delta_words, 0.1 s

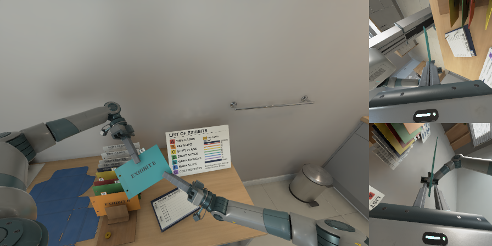R -77 545 375, -86 -32 39, -6 -71 -71, 24. L -204 510 420, 52 59 -62, 6 70 71, 1. Base. Camera 853, 0 59 81, 100 0 0

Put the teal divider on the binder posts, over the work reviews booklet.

R left 1 close 20 L right 0 close 1 B500500500
